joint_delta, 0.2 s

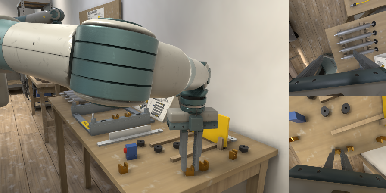R joints 65 85 -75 108 -96 81 -29, 459 -561 29, 0 -1 -100, 80 -60 1, 23. L joints 107 69 -89 109 -79 104 -66, 514 435 250, 0 0 -100, 95 -31 0, 128. Torso joints 673. Base. Camera -27 -907 375, 65 72 -24, 74 -67 1

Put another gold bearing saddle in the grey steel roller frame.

R510501508507506517500488 B500500500
